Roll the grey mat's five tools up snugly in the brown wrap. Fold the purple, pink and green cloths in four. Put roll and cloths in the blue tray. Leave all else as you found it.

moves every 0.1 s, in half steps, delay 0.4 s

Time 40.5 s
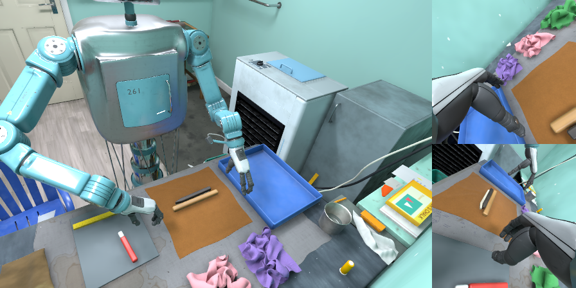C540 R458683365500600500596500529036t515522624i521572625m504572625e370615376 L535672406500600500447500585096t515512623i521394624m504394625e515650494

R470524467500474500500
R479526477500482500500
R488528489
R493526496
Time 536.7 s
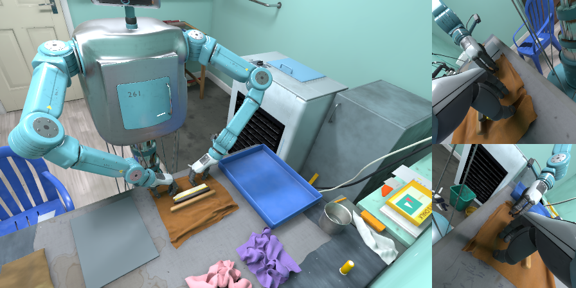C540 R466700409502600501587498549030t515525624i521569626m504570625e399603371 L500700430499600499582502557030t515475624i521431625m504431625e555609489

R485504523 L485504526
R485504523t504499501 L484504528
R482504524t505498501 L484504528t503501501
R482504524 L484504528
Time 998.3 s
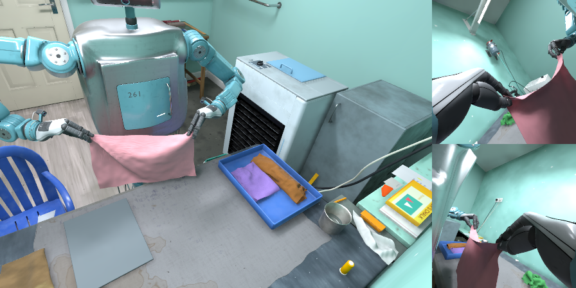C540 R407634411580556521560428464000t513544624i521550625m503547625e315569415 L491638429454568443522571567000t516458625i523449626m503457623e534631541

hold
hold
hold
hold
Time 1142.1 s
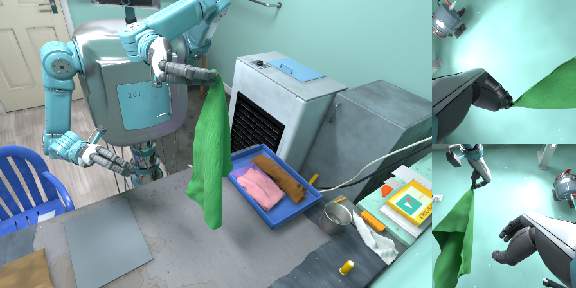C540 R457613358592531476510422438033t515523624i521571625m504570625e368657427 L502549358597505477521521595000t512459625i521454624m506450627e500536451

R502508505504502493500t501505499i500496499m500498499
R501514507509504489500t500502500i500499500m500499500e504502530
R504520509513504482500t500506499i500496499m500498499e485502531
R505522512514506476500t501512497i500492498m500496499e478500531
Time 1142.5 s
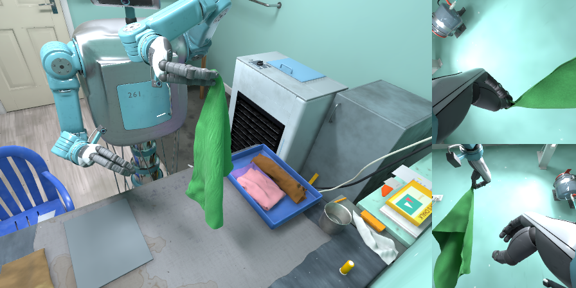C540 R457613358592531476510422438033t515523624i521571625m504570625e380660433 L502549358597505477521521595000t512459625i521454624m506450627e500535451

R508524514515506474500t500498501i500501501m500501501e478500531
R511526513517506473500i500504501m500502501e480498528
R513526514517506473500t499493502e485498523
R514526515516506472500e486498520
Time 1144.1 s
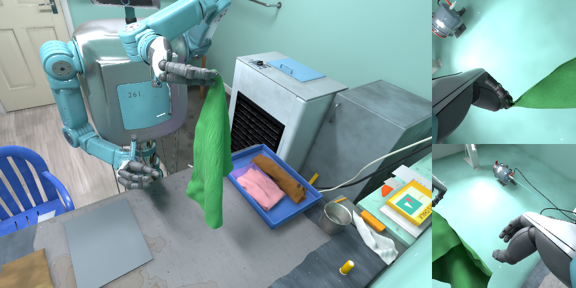C540 R467630367590478462456467416030t515524624i521569625m504569625e378660446 L502549358597505477521521595000t512459625i521454624m506450627e500535451

R540520498515506477500e553496484
R537518496514504478500e549494486
R531514497512504484500e540494486
R522510498509502489500e527494488
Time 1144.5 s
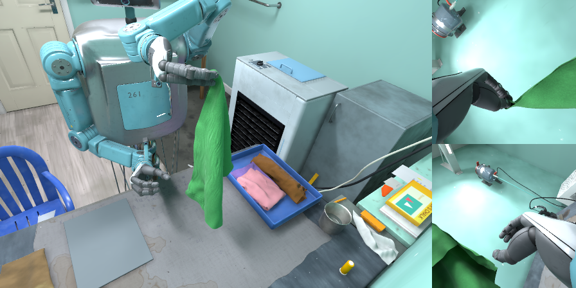C540 R475635367581464454447489416030t515524624i521569625m504569625e386660442 L502549358597505477521521595000t512459625i521454624m506450627e500536451

R510506499504502493500
hold
hold
R513496493499500502500e507498483
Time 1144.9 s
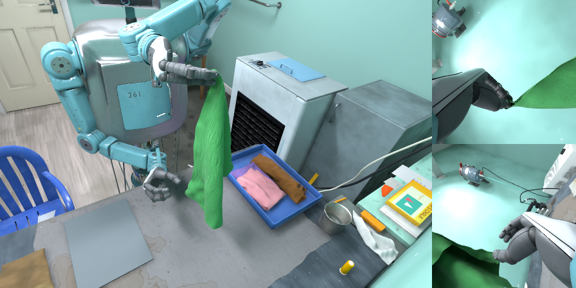C540 R481638366574457448444504417030t515524624i521569625m504569625e396659439 L502549358597505477521521595000t512459625i521454624m506450627e500535451

R524492486e516494468
R529490482500502504500e523490460
R530492483e524488461
R530490483499502502500e527486460
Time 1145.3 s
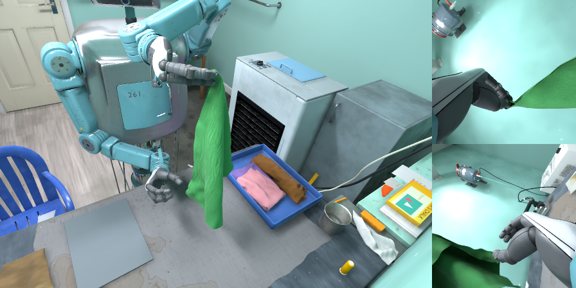C540 R482638366572456447443506418030t515524624i521569625m504569625e398659438 L502549358597505477521521595000t512459625i521454624m506450627e500535451

R529490482499502502500e527486460
R529490482498502503500e526484462
R528492483e524484465
R518494489e516488479
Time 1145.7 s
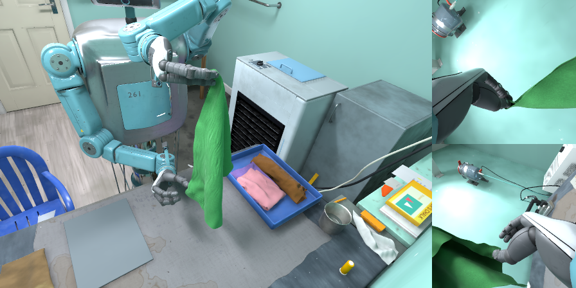C540 R489636362572457446442505418030t515524624i521569625m504569625e402657430 L502549358597505477521521595000t512459625i521454624m506450627e500535451

R506498497502502501500e507496492
Re501500498
R499500502500500500500
R500500500t500501500m500499500
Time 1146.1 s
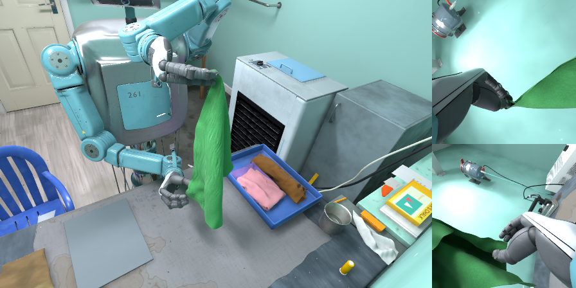C540 R494635359572457446441503419030t515524624i521569625m504569625e408654422 L502549358597505477521521595000t512459625i521454624m506450627e500535451

Rt500505500i500496500m500495500
hold
Rt500505500i500496500m500495500
Rt500504500i500496500m500495500
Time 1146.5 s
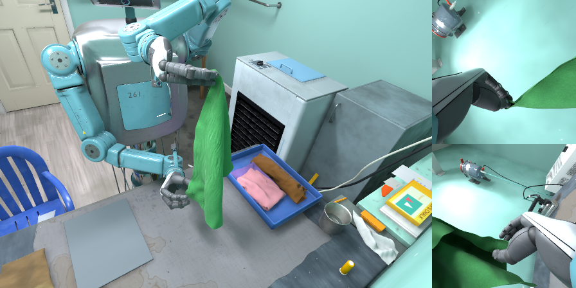C540 R495634359572458445441503420030t515524624i521569625m504569625e408653421 L502549358597505477521521595000t512459625i521454624m506450627e500536451

Rt500504500i500496500m500495500
Rt500504500i500496500m500495500
Rt500504500i500495500m500495500
Rt500504500i500495500m500495500
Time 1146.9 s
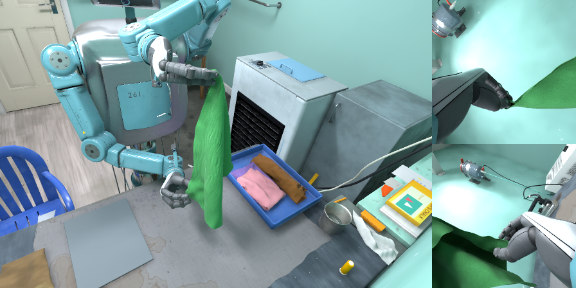C540 R495634359572458445441503420019t515530624i521565625m504564625e408653421 L502549358597505477521521595000t512459625i521454624m506450627e500536451

Rt500504500i500495500m500495500
Rt500504500i500495500m500495500
Rt500504500i500495500m500495500
Rt500504500i500495500
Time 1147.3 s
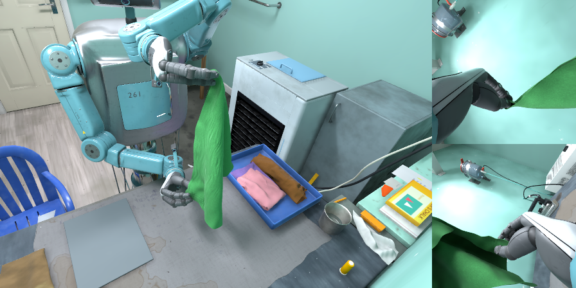C540 R495634359572458445441503420009t515534624i521559625m504557625e408653421 L502549358597505477521521595000t512459625i521454624m506450627e500536451

Rt500505500i500495500m500495500
Rt500506500i500494499m500495500
Rt500507499i500494498e498498492
Rt500509497i499493498m500496498
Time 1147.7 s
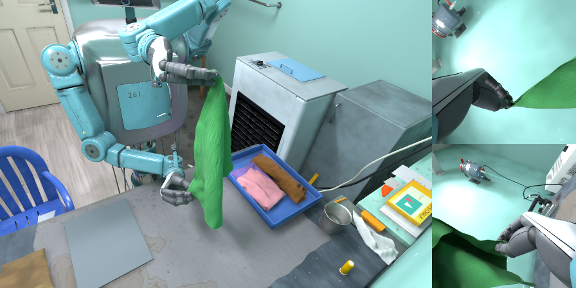C540 R495634359572458445441503420000t515539624i521554626m504551626e408653421 L502549358597505477521521595000t512459625i521454624m506450627e500536451

Rt501519493i498487495m500493496
Rt503528488i498482492m501491494
Rt503529488i498481492m501491495
hold
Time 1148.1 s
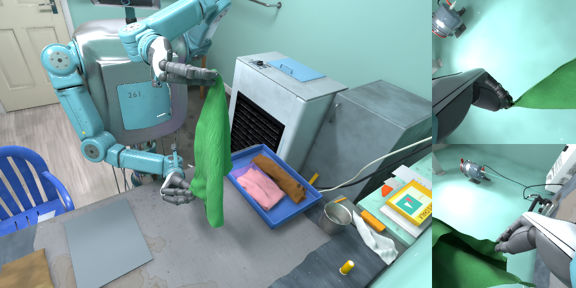C540 R495634359572458445441503419000t515538626i522551626m504549627e408653420 L502549358597505477521521595000t512459625i521454624m506450627e500536451

hold
hold
hold
hold
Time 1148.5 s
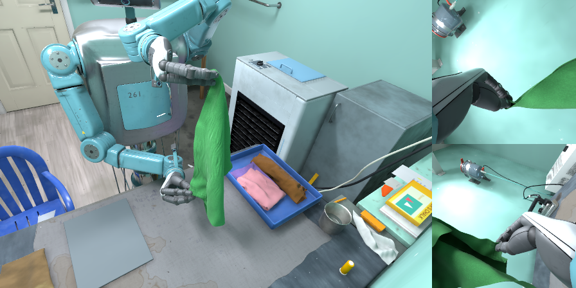C540 R495634359572458445441503419000t515540625i521550626m504547625e408653420 L502549358597505477521521595000t512459625i521454624m506450627e500536451

R489500499497496505500 L505504503501504507500
R477498496492494509500 L511506509502506513500e536502509
R464496496489490512500 L517510514501510519500e557508514
R457496494486488517500 L521514516499514522500e563506519
R452494496485486519500 L522516517499514527500
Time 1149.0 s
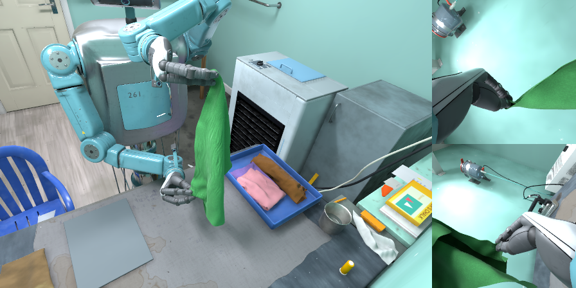C540 R495634359572458445441503419000t514540625i522549625m503547625e408653420 L502549358597505477521521595000t512459625i521454624m506450627e500536451

R449494497483486518500 L522518517500514528500
R448494498483486518500 L520524518500516528500
R451494498482486520500 L520526518500516528500
R450492499482486520500 L519526520500516528500
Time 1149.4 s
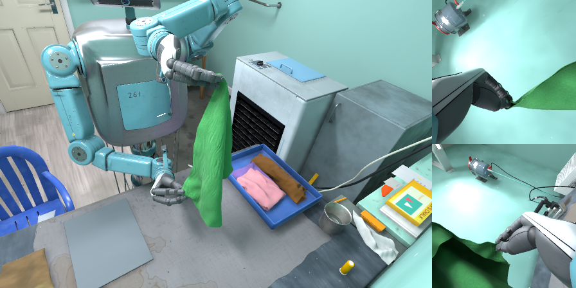C540 R488634358579461453446492416000t514540625i522549625m503547625e396655416 L505552360594517470526523594000t511459625i521454624m506450627e510536454

R449494501485486519500 L517528519500516528500
R451494502485486519500 L514528517500516528500
R451492502483486518500 L514530517500514528500
R450492504482486520500 L513534519500514528500
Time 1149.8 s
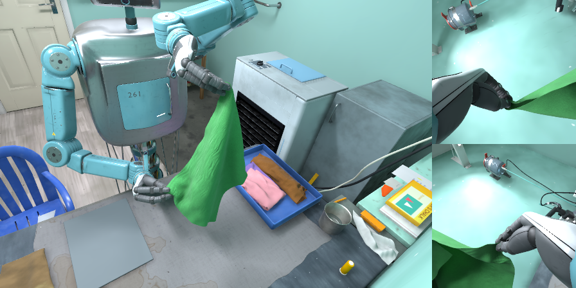C540 R478633358589468466458475413000t514541625i522549625m503547625e379653411 L509557364585535460531529591000t511459625i521454624m506450627e523538460

R450490507482486520500 L510538519502516529500
R451490509483486518500 L506540522502516529500e546530537
R450490511485486519500 L504544525499516530500e543532538
R450492511485486519500 L500548528500516528500
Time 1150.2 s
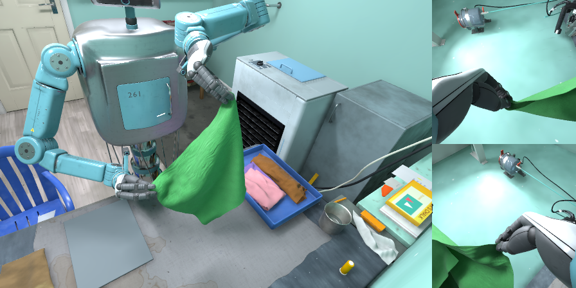C540 R469632359595477477470461413000t514541625i522549625m503547625e362647406 L511563367573549452534534587000t511459625i521454624m506449627e534543466

R450492511483486518500 L499550530500516528500
R451494514483486518500 L497552530500516528500
R450494515484486521500 L495552529500516528500
R452496516484486521500 L493554528500514528500
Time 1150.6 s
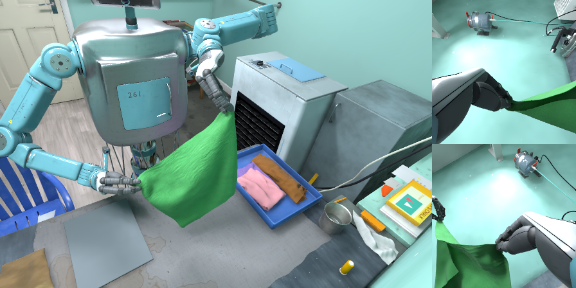C540 R457630361599491491487446417000t513542625i522549625m503548626e346636402 L512573371552564444536542583000t511459625i521454624m506449627e544550474

R452496516485486519500 L492558526500514528500
R453498517486486517500 L491560527500516528500
R455498518484486516500 L491560529501516526500
R459498520484486516500 L489560528501514526500
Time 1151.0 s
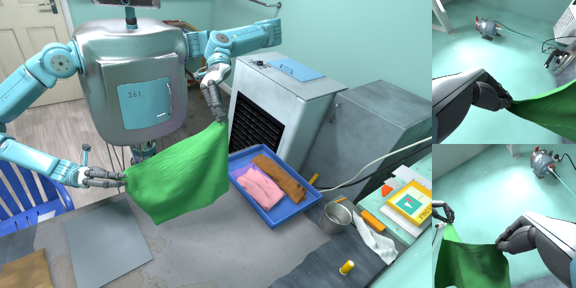C540 R448630364600503500502437423000t513542625i522549625m503548626e334621399 L511583377534572440537549579000t511459625i521454624m506449627e552560481

R462500518487488515500 L490556526501512523500
R476500510491492511500 L493534517501508514500
L499512506
hold
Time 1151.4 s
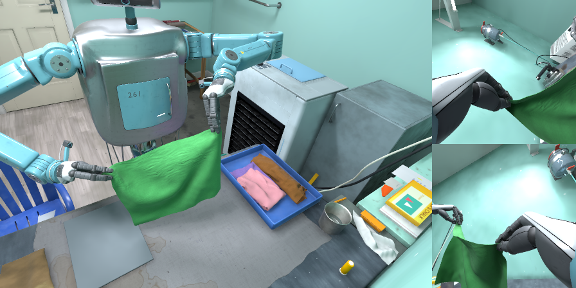C540 R436630369598519510520429433000t513543625i522549625m503548626e326606398 L508596383510577437534556575000t511459625i521455624m506449627e558573488

hold
R486500508494496506500 L495524509500506509500e503516511
R471500516489492512500 L489548519501512519500e504540521
R467500518487488515500 L488560525501514523500e506554531
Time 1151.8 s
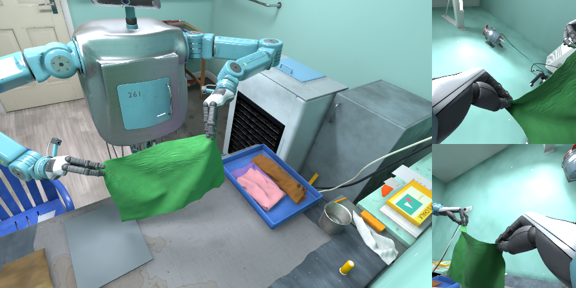C540 R431630372595528514530427439000t513543625i522549625m503549626e324597398 L506604387498578437532560573000t511459625i521455624m506449627e560580493

R471500516487488515500m502490494 L487558523499512522500e501556526
R473502512487488515500 L487560518499512522500
R473502512487488515500 L487560515501512523500
R473502512487488515500 L487560515501512523500
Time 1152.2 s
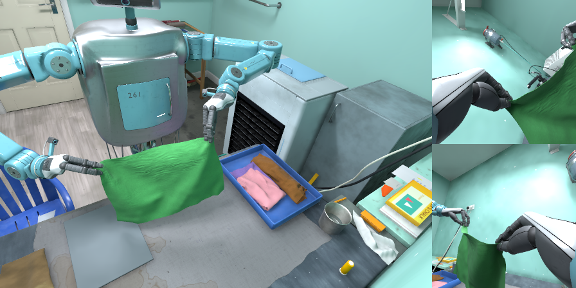C540 R428630373593532515535426443000t513543625i522549625m503549626e323592398 L505609389490578438531561572000t511459624i521455624m506449627e560584495

R473502515488490516500 L485558519500512521500
R473504519489492515500 L483554522501512519500
R472506525491492511500 L480550528500510516500
R471506534493494508500 L477542533500506512500
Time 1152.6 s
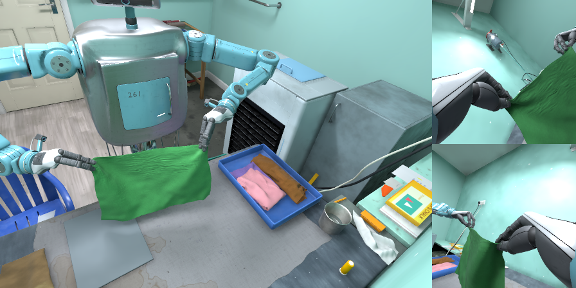C540 R422631376588544520548426454000t513543625i523549625m505550627e322582399 L501621393472575440527566570000t511459624i521455624m506449627e560596500

R474508543496496503500 L477532540
R480508548 L482520547
R486510549 L489514551499500502500
R489510551 L493510553
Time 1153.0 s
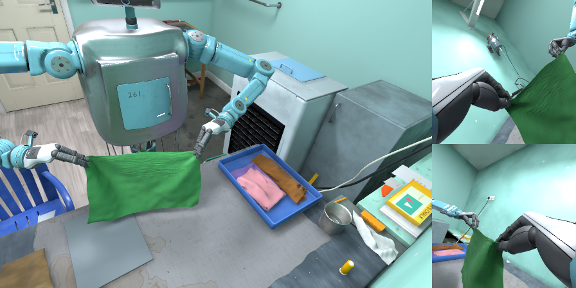C540 R416632380581555521558428463000t513543625i523549625m505550627e322573400 L497633398457570443523570568000t511458624i521455624m506449627e558607504

R491510552 L495508554
R490508550 L494506552
R490506547 L493504549
R491502545 L493502544
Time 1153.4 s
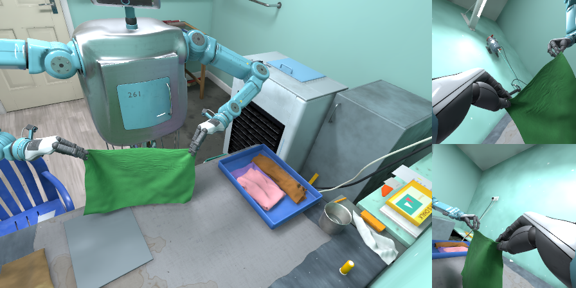C540 R411634390580556521560428465000t513543625i523549625m505550627e322568401 L493638408454568443522571567000t511458624i521454624m506449627e555613513

R491502541 L494502540
R492502539 L494502540
R492502539 L494502540
R490500538 L494502540
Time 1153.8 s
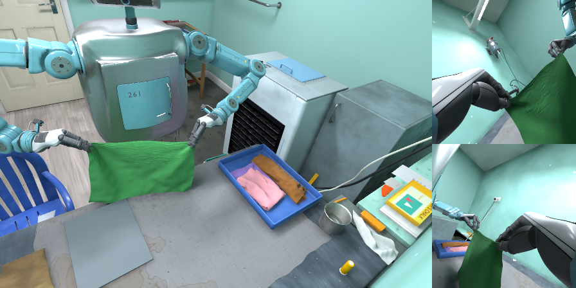C540 R409636401580556521560428465000t513543625i523549625m505550627e322567402 L492639419454568443522571567000t511458624i521454624m506449627e553614524

R490500534 L492502535
R494500522 L495500520
R498500508 L501500507
hold
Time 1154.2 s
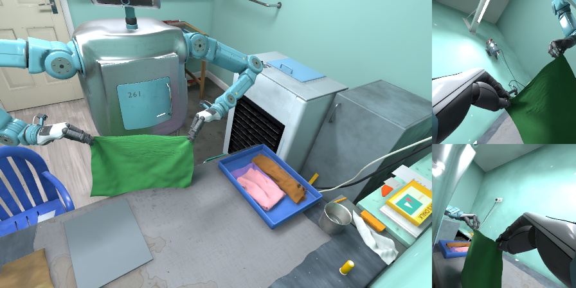C540 R408636409580556521560428465000t513543625i523549625m505550627e322567402 L490640427454568443522571567000t511458624i521454624m506449627e551613533

hold
hold
hold
hold
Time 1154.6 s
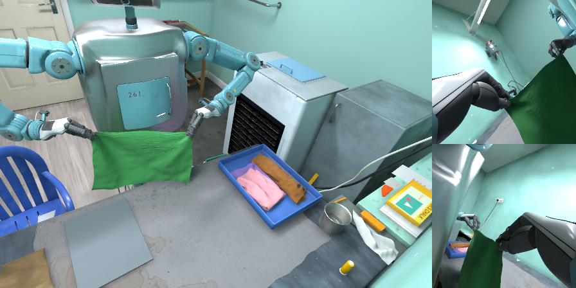C540 R407636414580556521560428465000t513543625i523549625m505550627e322566402 L489640432454568443522571567000t511458624i521454624m506449627e549612538

R498500499499500502500
hold
hold
hold
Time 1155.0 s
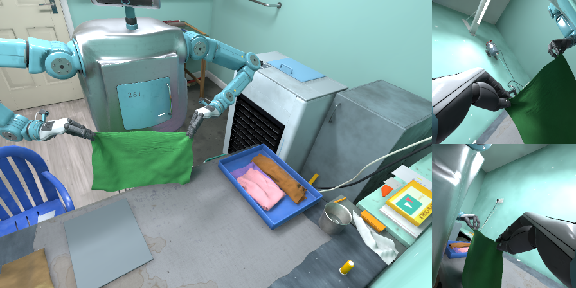C540 R407636414580556521560428465000t513543625i523549625m505550627e322566402 L489640432454568443522571567000t511458624i521454624m506449627e549612538

hold
hold
hold
hold
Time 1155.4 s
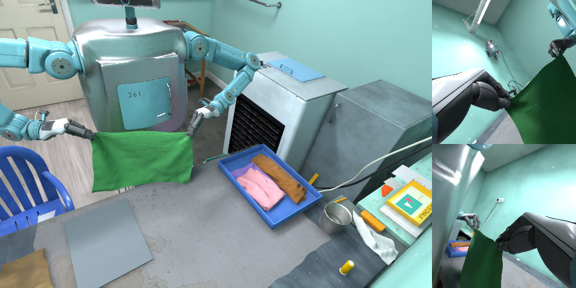C540 R407636414580556521560428465000t513543625i523549625m505550627e322566402 L489640432454568443522571567000t511458624i521454624m506449627e549612538

hold
hold
hold
hold
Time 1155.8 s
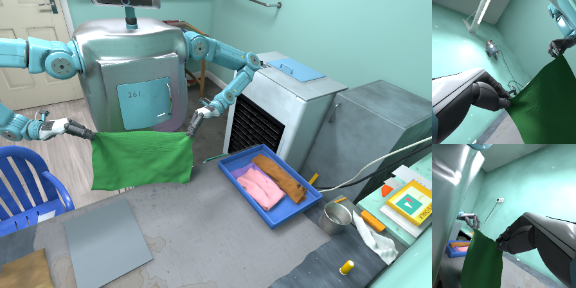C540 R407636414580556521560428465000t513543625i523549625m505550627e322566402 L489640432454568443522571567000t511458624i521454624m506449627e549612538

hold
hold
hold
hold
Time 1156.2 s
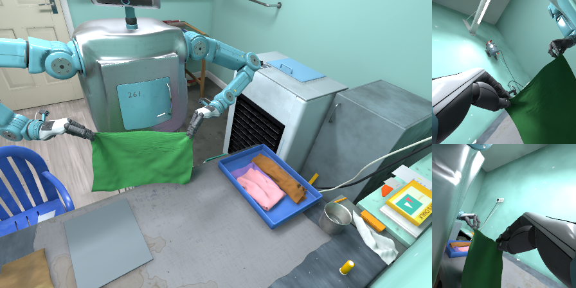C540 R407636414580556521560428465000t513543625i523549625m505550627e322566402 L489640432454568443522571567000t511458624i521454624m506449627e549612538

hold
hold
hold
hold
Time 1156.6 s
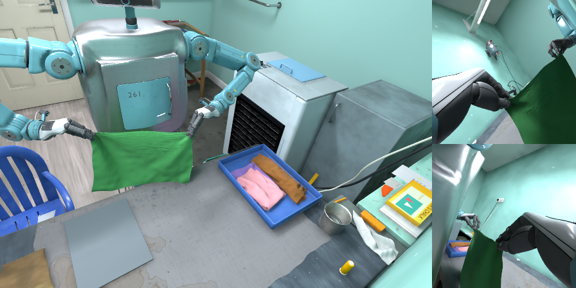C540 R407636414580556521560428465000t513543625i523549625m505550627e322566402 L489640432454568443522571567000t511458624i521454624m506449627e549612538

hold
R499502497 L504490497
R501508494 L505482496
R501516489 L505492491
